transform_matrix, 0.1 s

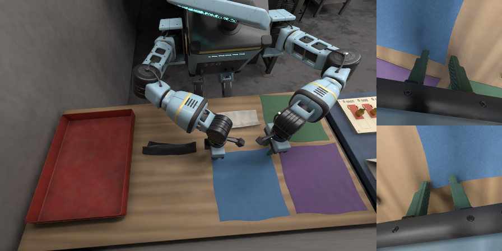R 585 -105 873, 2 0 -100, 100 -3 2, 34. L 585 126 875, 3 0 -100, -100 -6 -3, 34. Base. Camera 863 -209 1597, -51 0 -86, 7 100 -4
right matrix: 0.031 0.999 0.023 0.585 1.000 -0.031 0.001 -0.105 0.001 0.023 -1.000 0.873; gripper: 0.034
left matrix: 0.060 -0.998 0.027 0.585 -0.998 -0.060 -0.005 0.126 0.006 -0.026 -1.000 0.875; gripper: 0.034
base: 0.000 0.000 0.000

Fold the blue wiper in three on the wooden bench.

right matrix: 0.054 0.998 0.035 0.585 0.999 -0.054 -0.006 -0.104 -0.004 0.036 -0.999 0.864
left matrix: 0.085 -0.995 0.043 0.585 -0.996 -0.085 -0.001 0.128 0.004 -0.043 -0.999 0.866
